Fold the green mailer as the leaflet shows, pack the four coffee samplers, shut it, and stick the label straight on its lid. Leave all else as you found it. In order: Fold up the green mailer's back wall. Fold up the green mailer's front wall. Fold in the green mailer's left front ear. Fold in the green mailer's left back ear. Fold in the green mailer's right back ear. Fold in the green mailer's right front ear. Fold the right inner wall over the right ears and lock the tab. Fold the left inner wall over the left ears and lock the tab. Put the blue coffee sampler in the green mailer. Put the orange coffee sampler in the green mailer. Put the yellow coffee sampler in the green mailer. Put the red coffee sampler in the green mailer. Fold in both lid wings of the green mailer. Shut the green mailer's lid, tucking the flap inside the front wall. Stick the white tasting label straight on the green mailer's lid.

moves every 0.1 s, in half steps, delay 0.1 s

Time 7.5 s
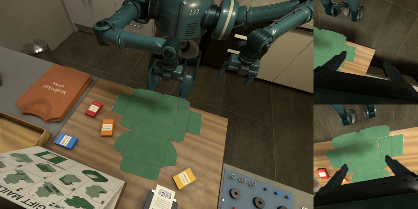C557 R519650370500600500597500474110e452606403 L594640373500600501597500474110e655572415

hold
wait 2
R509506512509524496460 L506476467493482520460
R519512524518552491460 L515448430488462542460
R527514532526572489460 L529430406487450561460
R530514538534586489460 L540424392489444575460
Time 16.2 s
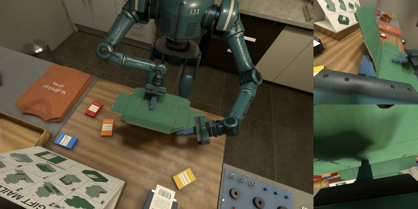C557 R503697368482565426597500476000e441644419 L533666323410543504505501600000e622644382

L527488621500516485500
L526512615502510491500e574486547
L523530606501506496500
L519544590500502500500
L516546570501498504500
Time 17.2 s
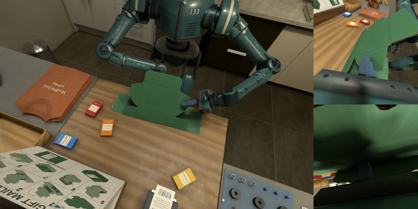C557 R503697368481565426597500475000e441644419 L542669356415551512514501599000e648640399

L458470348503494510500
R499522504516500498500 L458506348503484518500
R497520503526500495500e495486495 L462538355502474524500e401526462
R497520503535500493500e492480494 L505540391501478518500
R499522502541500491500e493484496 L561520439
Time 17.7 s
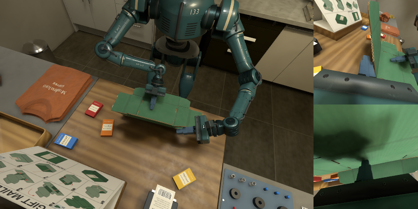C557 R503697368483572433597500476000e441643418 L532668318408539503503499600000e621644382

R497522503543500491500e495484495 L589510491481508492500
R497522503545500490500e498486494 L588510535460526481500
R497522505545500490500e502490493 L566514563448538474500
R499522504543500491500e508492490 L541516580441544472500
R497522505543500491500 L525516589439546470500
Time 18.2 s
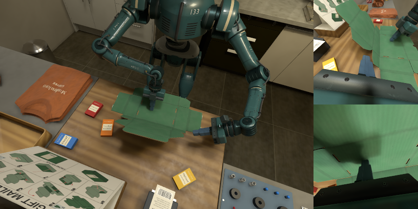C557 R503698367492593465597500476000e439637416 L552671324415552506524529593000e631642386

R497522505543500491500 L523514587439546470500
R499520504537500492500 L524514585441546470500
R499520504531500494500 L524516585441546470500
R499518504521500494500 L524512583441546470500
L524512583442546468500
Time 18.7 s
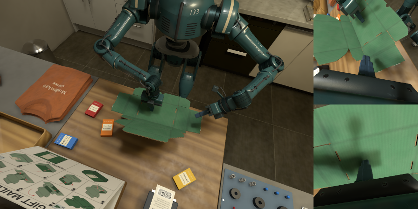C557 R503699367500600498597499476000e443636413 L559675349436577501569558543000e648636397

L518514586451548461500
L512518592461548454500
L496528596470540450500
L477538601479532450500
L459546597489520451500
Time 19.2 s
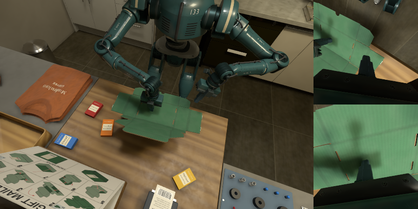C557 R503699367501600499597499476000e444636413 L561682378473596487596525485000e649635397

L449552592496510453500
L444562581486506469500e371578457
L443574566470504487500e399574491
L448582540466504505500e442562517
L454588508471504516500e483544529
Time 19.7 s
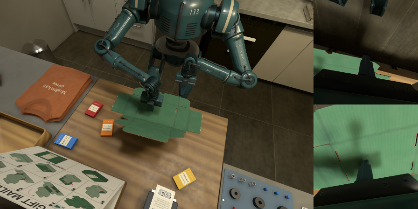C557 R503699367501600499597499476000e444636413 L547698397494596472597499478000e622653388

L467574477474502521500e511522526
L478546456473502524500e527506518
L490524461482502517500
L497508482494502508500
hold
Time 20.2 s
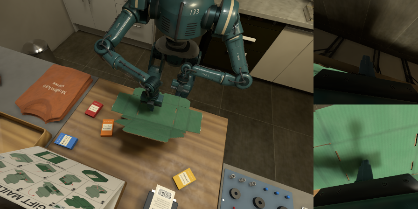C557 R503699367501600499597499476000e444636413 L541711391479586453596510475000e623659394

hold
L501470504505502503500
L502438508512502505500
L501424496519498503500e508464473
L496424476523498500500
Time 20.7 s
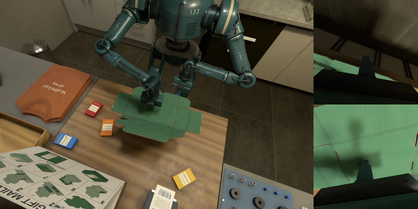C557 R503699367501600499597499476000e444636413 L541701392476589460596515476000e625655391

R500516506502500501500 L488428455515500509500
L483440442501500518500
L481460437481496522500
L483476436466494519500
L484492438469494514500
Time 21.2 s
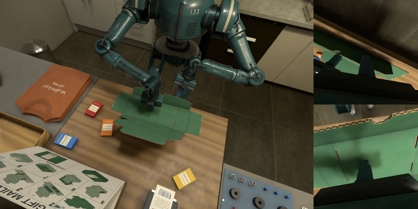C557 R503699367500600499597499476000e444635413 L538688380466584458594526476000e629648388

L486506439479494507500e498502501
L489518449e495500495
L491520465e497500497
L500502500
L510486532506500498500
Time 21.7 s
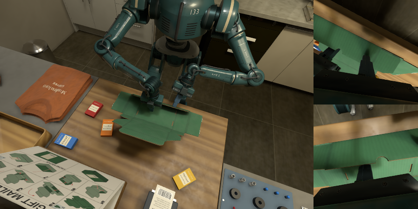C557 R503699367500600499597499476000e444636413 L535689369463576447593528475000e629649389

L515490556522504490500
L521502565535508485500
L532512545539514500500
L548520518540516519500
L555520506541518524500
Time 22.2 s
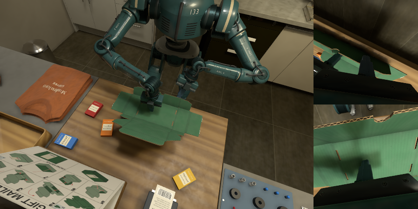C557 R503699367500600499597499476000e444635413 L543690382459588474590535475000e640643393

L554518502545518521500
L551514499544518519500
L549512498539518521500
L538504486530514521500
L510490458517508516500
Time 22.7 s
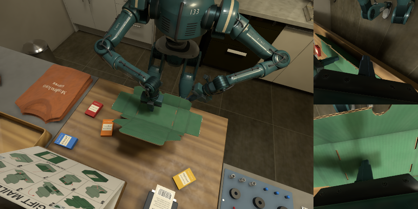C557 R503699367500600499597499476000e444635413 L556693381443581511579558479000e654631402

L478480438507504513500
L445478430504502515500e455522454
L422482440505500517500
L413494469
L418504501
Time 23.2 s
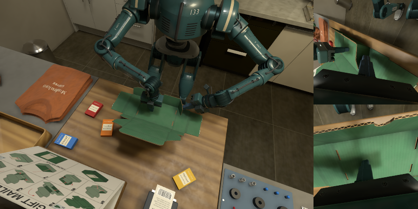C557 R503699367500600499597499476000e444636413 L544689366432571518568571482000e646635394

L431512530
L448514545
L467520550
L487514530
L514494482
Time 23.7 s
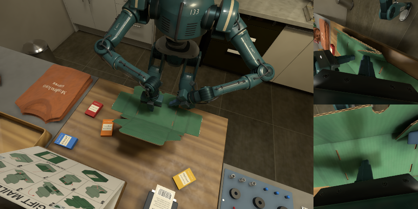C557 R503699367500600499597499476000e444636413 L530692375432571518569571482000e637641389

L540478446
L573482448
L580490467e546472525
L546494486
L509498496
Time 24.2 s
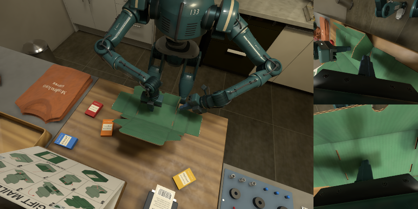C557 R503699367500600499597500476000e444636412 L544688365432571518568571482000e644636393

hold
hold
hold
hold
hold
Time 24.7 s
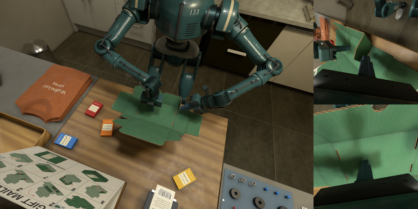C557 R503699367500600499597499476000e444636412 L544688365432571518569571482000e645636393

L515498461498504494500
L529496422496508486500
L534500398496506485500
L529508387496504485500
L521514383497502488500
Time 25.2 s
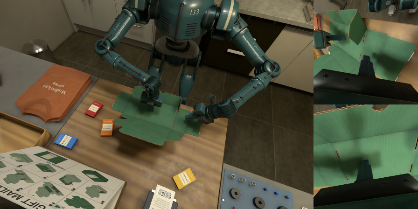C557 R503699367500600499597499476000e444636412 L550688347439577519574564477000e639635388

L510516386e424500454
L490516407502500506500e419504459
L474516430504500515500
L466516441505500517500
L456516464504500514500
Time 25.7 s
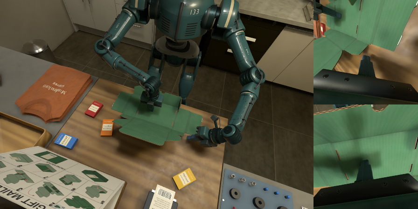C557 R503699367500600499597499476000e444636413 L548692320435573522569569478000e613637375

L442514499
L459504527497498497500
L496490549495498489500
L519482563495498487500e590486522
L505478583499500498500
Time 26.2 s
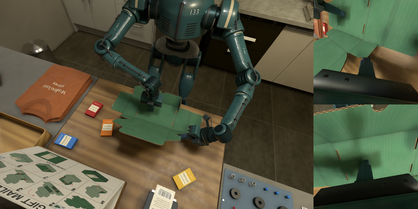C557 R503699367500600499597499476000e444636413 L541692327437575520571566477000e614639376

L481474600505502513500
L452482587505502513500
L433496559
L424508526
R500516506 L425516499e443510480
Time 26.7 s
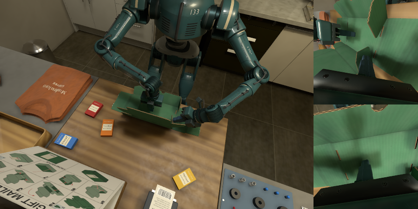C557 R503699367500600499597500476000e444636413 L531688347433571521568570478000e627640382

L439520481e441508480
L459522476e451508486
L501504496
R498512507 L546478519
R496474507 L583476509
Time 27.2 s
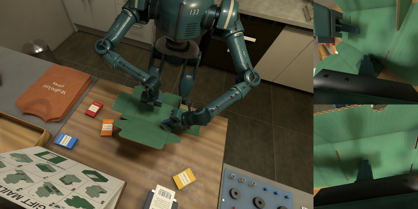C557 R503699367500600499597499476000e444636412 L522691346433571522568570478000e616641378

R486432508501500498500 L598482487
R450420505495502483500 L590468497495500481500
R409444509491504467500e394478583 L570450523487500458500
R383466512489506459500e388486612 L511454543482500440500
R376478509489506457500 L452468547480500433500
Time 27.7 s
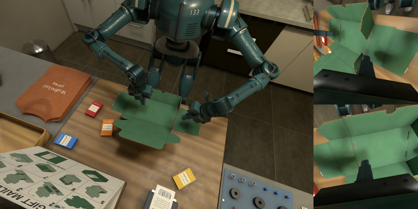C557 R485683369521598493594478473000e424630429 L543680350454588515584548473000e631629380

R378498492489506457500 L416484543479500433500
R383514471489504457500 L402502538479500442500e334460442
R409524445487502460500 L419538529486500460500e362488470
R434530422489500464500 L445572520492500477500
R458528412490500470500 L466584513497500490500
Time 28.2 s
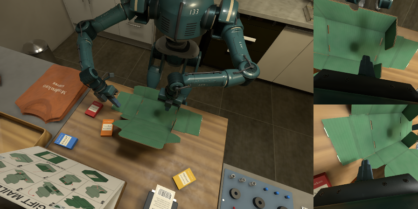C557 R458686361554583483579444474000e415632445 L523684359497600501595503469000e601622369

R477518411491500473500 L477572506499500498500
R491508432493500481500 L486558504
R500502469 L496544501
L500528500
hold
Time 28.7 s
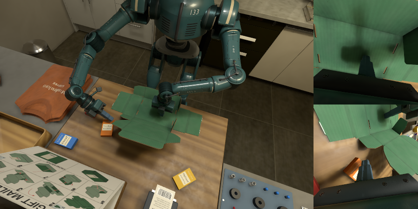C557 R453689345567571478567429478000e426639430 L518699360500600500595500469000e591631371

hold
L501514502
hold
R509506496
R525518493 L501516502
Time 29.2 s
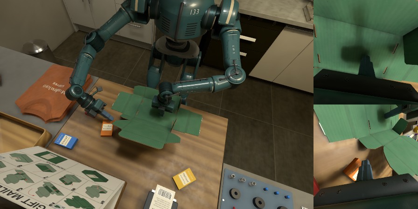C557 R453689345567571478568430478000e426639430 L518699360500600500595500469000e591631371

R536526495500498500500
R538526494
R535514514501500504500e489500513
R527492549504500514500
R530474575505500511500
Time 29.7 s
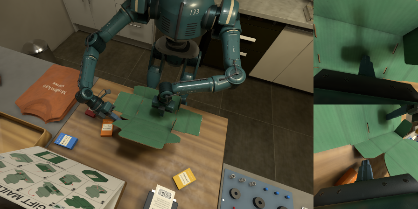C557 R463693349563574479571433478000e424640434 L518699360500600500595500469000e591631371

R556468579501500496500
R581474564496498486500
R592484528497498488500
R587498494
R570512467
